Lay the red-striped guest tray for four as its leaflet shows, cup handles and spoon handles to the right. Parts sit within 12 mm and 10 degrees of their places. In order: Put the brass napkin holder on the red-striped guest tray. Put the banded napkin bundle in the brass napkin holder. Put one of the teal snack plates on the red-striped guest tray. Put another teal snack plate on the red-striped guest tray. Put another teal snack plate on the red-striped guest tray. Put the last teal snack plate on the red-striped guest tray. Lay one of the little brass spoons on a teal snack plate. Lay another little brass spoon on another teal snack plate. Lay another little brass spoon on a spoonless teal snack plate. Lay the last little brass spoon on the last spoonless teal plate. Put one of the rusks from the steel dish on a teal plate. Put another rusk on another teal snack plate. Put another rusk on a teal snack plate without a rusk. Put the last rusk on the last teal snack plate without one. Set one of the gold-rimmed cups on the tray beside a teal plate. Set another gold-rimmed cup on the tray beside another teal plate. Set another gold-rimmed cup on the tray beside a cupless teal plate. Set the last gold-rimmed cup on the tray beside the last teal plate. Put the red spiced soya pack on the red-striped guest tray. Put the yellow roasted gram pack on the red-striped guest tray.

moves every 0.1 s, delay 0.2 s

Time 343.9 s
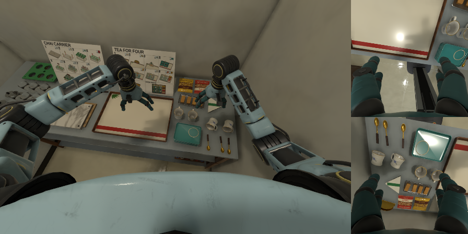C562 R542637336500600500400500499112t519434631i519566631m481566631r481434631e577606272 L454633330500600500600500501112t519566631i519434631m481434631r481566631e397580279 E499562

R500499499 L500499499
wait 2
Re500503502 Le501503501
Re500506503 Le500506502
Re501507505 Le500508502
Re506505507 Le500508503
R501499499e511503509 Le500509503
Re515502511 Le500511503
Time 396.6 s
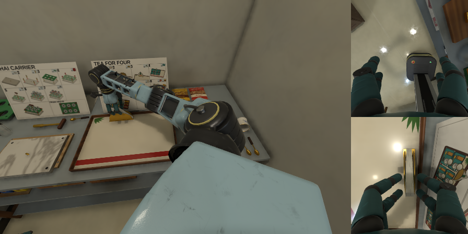C549 R418633373500600501488499599028t519478631i519522631m481522631r481478631e486585337 L390630227500600500539500592112t519566631i519434631m481434631r481566631e412582154 E433549

R524470502t500493500i500506500m500507500r500494500 L509467457500494500500
R541481505t500481500i500518500m500519500r500482500 L511466448500493500500
R554490507499500500500t500471500i500529500m500529500r500471500e550506517 L512466445499493500500
R563497509t500465500i500537500m500536500r500463500 L512466444499493499500
R566500510t500467496i500537495m500537495r500463496e564495515 L511466445499493499500
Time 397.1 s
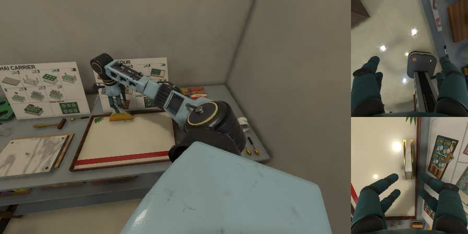C549 R427622375499600501489499599049t519466631i519532631m481532631r481468631e493584341 L393616211499600501532500595112t519566631i519434631m481434631r481566631e416576141 E433549

R565500509t500476494i500526494r500474494e565486513 L511465446499493499500
R561500508t500488496r500485495e562478510 L510466449499493499500
R552499506t500495498e551477506 L509471456499494499500
R540499505 L507477466500495499500
R524499503 L504486479
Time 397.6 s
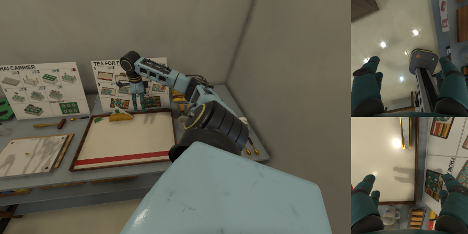C549 R454622379499600501489499599112t519427627i519572627m481572627r481428627e521581348 L397601188499600500521500598112t519566631i519434631m481434631r481566631e429562122 E433549

hold
hold
hold
hold
hold
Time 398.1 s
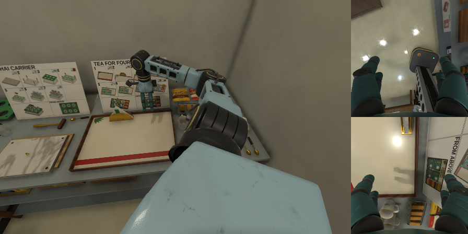C549 R462622380499600500489500599112t519426627i519573626m481574627r481426627e532576348 L399596181500600500518500598112t519566631i519434631m481434631r481566631e437556116 E433549

hold
R502499499
L502499498
hold
hold
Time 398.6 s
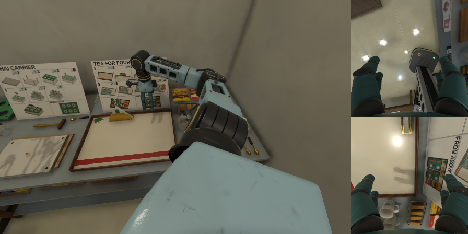C549 R462622380499600500489500599112t519426627i519573626m481574627r481426627e532576348 L399596181500600500518500598112t519566631i519434631m481434631r481566631e437556116 E433549

L501500499
hold
hold
B501501499
B505506495
B512512490
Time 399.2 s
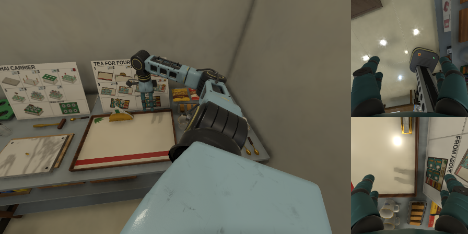C549 R462622380499600500489500599112t519426627i519573626m481574627r481426627e532575348 L399596181500600500518500598112t519566631i519434631m481434631r481566631e437556116 E433549

B518518484
B524523479
B529529474
B534534470
B539538466
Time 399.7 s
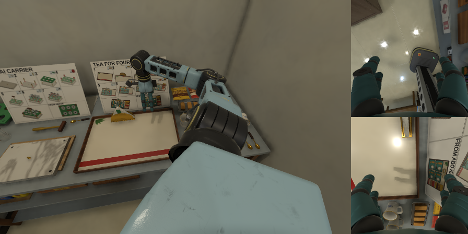C549 R462621380499600500489500599112t519426627i519573626m481574627r481426627e532576349 L399596181500600500518500598112t519566631i519434631m481434631r481566631e440556116 E433549

B543541463
B546544460
B548546458
B550548456
B551549455
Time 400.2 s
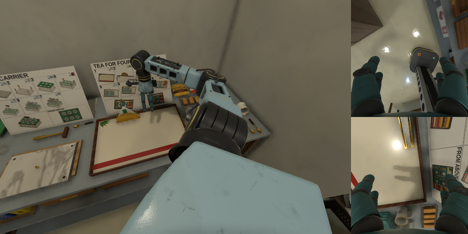C549 R462622380499600500489500599112t519426627i519573626m481574627r481426627e533576350 L399596181500600500518500598112t519566631i519434631m481434631r481566631e442556116 E433549

B551549455
B550548457
B549546458
B547544460
B543542462
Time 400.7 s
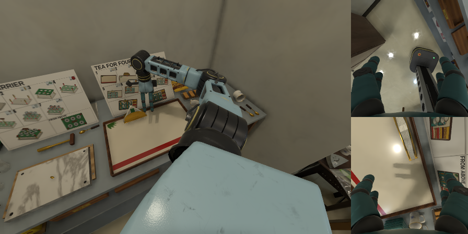C549 R462621380499600500489500599112t519426627i519573626m481574627r481426627e534575351 L399596181500600500518500598112t519566631i519434631m481434631r481566631e442556117 E433549

B539538465
B535534469
B530529474
B524524479
B518519483
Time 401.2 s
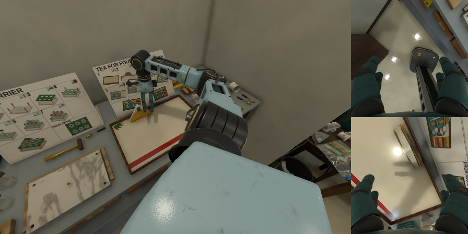C549 R463621380499600500489500599112t519426627i519573626m481574627r481426627e534575350 L399596181500600500518500598112t519566631i519434631m481434631r481566631e441555117 E433549

B513513488
B507506494
hold
hold
hold
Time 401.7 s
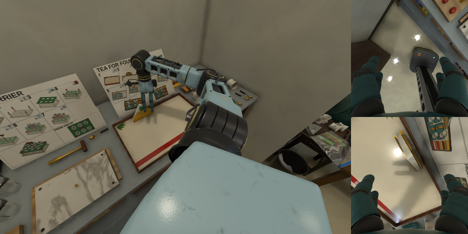C549 R463621380500600500489500599112t519426627i519573626m481574627r481426627e533575349 L400596181501600500518500598112t519566631i519434631m481434631r481566631e438555116 E433549

hold
hold
R514501501500498500500
R529503504500497500500e527479498
R540504505500494500500e532490493
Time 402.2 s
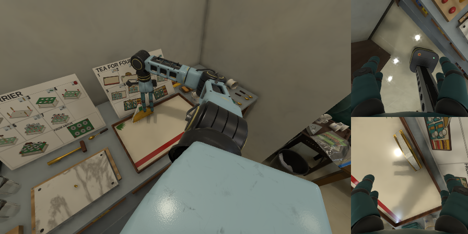C549 R463622380499600500489500599112t519426627i519573626m481574627r481426627e532575348 L399596181500600500518500598112t519566631i519434631m481434631r481566631e437556116 E433549

R545503505500493500500
R550504506500493500500
R558505509500493499500
R564507510500493498500
R567507510500492498500
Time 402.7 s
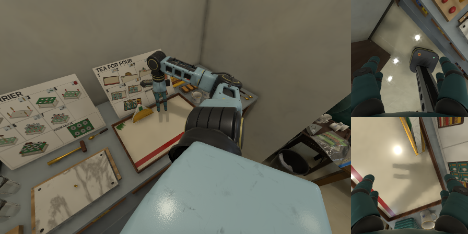C549 R480623383498600500480500598112t519426627i519573626m481574627r481426627e544577344 L399596181500600500518500598112t519566631i519434631m481434631r481566631e437556116 E433549

R568507509500492498500
R567507509500491498500
R566507509500491498500e523505477
R566506509500491499500e522502478
R566506509500492499500e520500480
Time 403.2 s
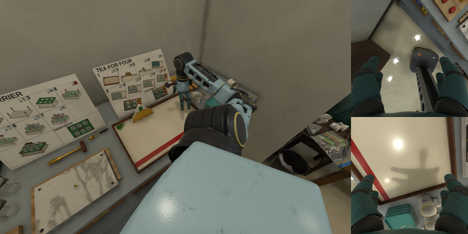C549 R509626388499600500467500595112t519426627i519573626m481574627r481426627e557587331 L399596181500600500518500598112t519566631i519434631m481434631r481566631e437556116 E433549

R566506509500492499500e517499483
R566507509500491498500e515497485
R566507509500491498500
R565507509500491499500
R564507509500492499500
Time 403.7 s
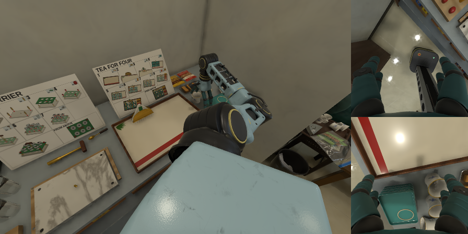C549 R538629393499600500455500589112t519426627i519573626m481574627r481426627e565587323 L399596181500600500518500598112t519566631i519434631m481434631r481566631e437556116 E433549

R558508507501493499500
R547509506501494499500
R533509503500495499500
R517506501
R506503500500499499500
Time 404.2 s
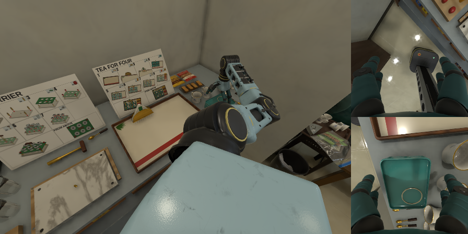C549 R563632397499600500445499583112t519426627i519573626m481574627r481426627e569584321 L399596181500600500518500598112t519566631i519434631m481434631r481566631e436556116 E433549

hold
hold
hold
hold
hold
R499500499
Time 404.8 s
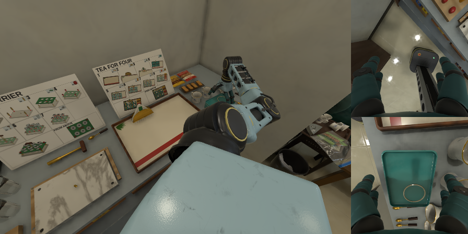C549 R566633397500600500443500583112t519426627i519573626m481574627r481426627e569584321 L399596181500600500518500598112t519566631i519434631m481434631r481566631e436556116 E433549

hold
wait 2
R505507503
R510514506500501500500
R510519506
R506520503
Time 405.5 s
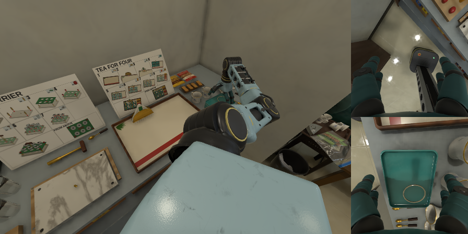C549 R567635398500600500444500583112t519426627i519573626m481574627r481426627e568584321 L399596181500600500518500598112t519566631i519434631m481434631r481566631e437556116 E433549

R502514501
R501506499501500500500
hold
Rt500506504i500496503m500494504r500507504
Rt500512505i500490505m500488505r500513505
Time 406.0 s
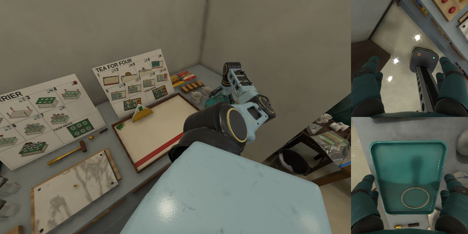C549 R569641399500600500444500583112t519426627i519573626m481574627r481426627e567585323 L399596181500600500518500598112t519566631i519434631m481434631r481566631e437556116 E433549

Rt500513504i500490504m500487504r500513504
Rt500510502i500489503m500488502r500512502
R500500500t500504502i500498501m500496502r500507503
Rt500511504i500487504m500485505r500516505
Rt500518505i500476506m500474507r500527506
Rt500520505i500472507m500470507r500530506
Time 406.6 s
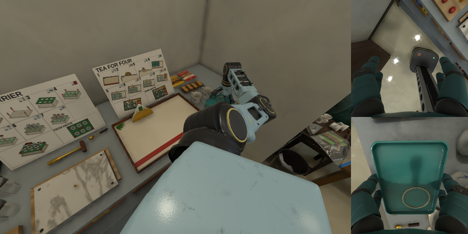C549 R569641399500600500444500583112t519435630i519568629m481568629r481435630e567585323 L399596181500600500518500598112t519566631i519434631m481434631r481566631e436556116 E433549

Rm500470506
Rr500529505
Ri500472506m500471506
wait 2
R498490498
R493480495
R479477486500499500500
R465480476
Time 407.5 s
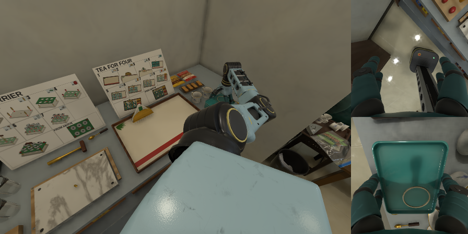C549 R569640399500600500444500583112t519436631i519567630m481567630r481436631e567585323 L399596181500600500518500598112t519566631i519434631m481434631r481566631e436556116 E433549

R453486468500499500500
R446490463
R443495462499498501500
R443497461
R443499461499498501500
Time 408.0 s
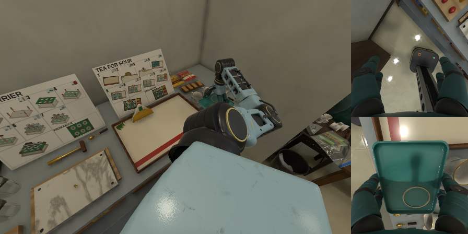C549 R554633389501600501443500582112t519437631i519567630m481567630r481436631e570589315 L399596181500600500518500598112t519566631i519434631m481434631r481566631e436556116 E433549

R443500461
R443501461499499501500t500518504m500470507r500528505
R442502462499498501500
R442504462e495502506
R443507462e497495511
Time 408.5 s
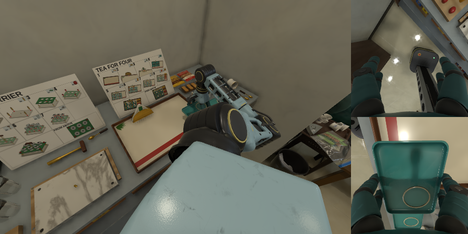C549 R528632372501600501442500581112t519437631i519567630m481567630r481436631e569595310 L399596181500600500518500598112t519566631i519434631m481434631r481566631e437556116 E433549

R446512463499499501500e495497513
R450517465499498502500e490502514
R461521473
R474522481
R486516490
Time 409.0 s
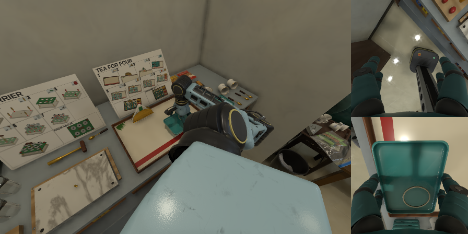C549 R504637356501600501440500580112t519437631i519567630m481567630r481436631e566595314 L399596181500600500518500598112t519566631i519434631m481434631r481566631e437556116 E433549

hold
hold
hold
hold
R502506499
